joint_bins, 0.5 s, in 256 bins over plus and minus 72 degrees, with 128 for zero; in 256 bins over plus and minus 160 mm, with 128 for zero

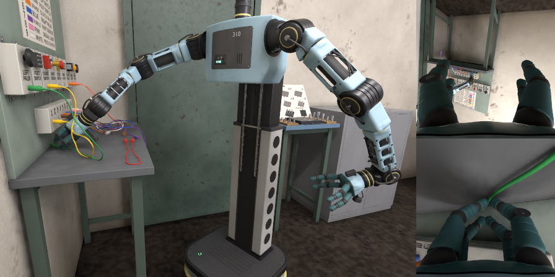R joints 63 47 -97 71 23 -58 16, 611 -438 848, 52 -54 -66, 73 69 2, 1, tips 18 -3 133, 19 14 133, -19 6 133, -19 -7 133. L joints -14 50 -118 43 67 98 -97, 2 366 723, 64 -67 -39, 68 72 -12, 112, tips 19 66 131, 19 -66 131, -19 -66 131, -19 66 131. Torso joints 760. Base. Camera 844 626 1101, -69 -69 -24, -71 70 2

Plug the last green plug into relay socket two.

128 128 128 128 128 128 128 0 128 144 116 128 105 107 128 105 105 128 151 106 128 128 128 128 128 128 128 255 128 128 128 128 128 128 128 128 128 128 128 128 128 128 128 128
